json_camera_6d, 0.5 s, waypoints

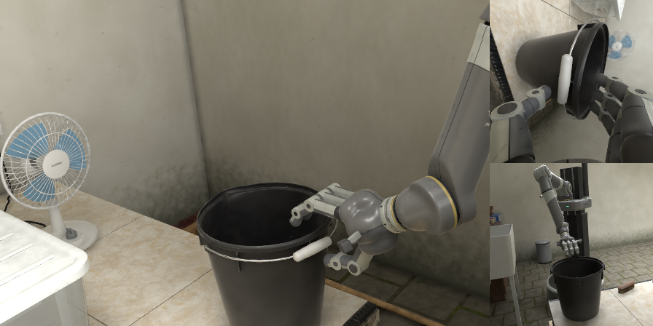R 144 138 1121, -57 29 77, -45 -89 0, 75, tips 0 -50 176, 30 48 178, 0 48 178, -30 48 178. Camera 832, -11 -92 -39
{"arm": {"position": [0.144, 0.138, 1.121], "rotation": [-0.690, 0.350, -0.634, -0.451, -0.892, -0.001], "gripper": 0.075, "thumb": [0.000, -0.050, 0.176], "index": [0.030, 0.048, 0.178], "middle": [0.000, 0.048, 0.178], "ring": [-0.030, 0.048, 0.178]}}

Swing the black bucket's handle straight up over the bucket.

{"arm": {"position": [0.133, 0.102, 1.115], "rotation": [-0.708, 0.338, -0.620, -0.488, -0.869, 0.083], "gripper": 0.075, "thumb": [0.000, -0.050, 0.176], "index": [0.030, 0.048, 0.178], "middle": [0.000, 0.048, 0.178], "ring": [-0.030, 0.048, 0.178]}}
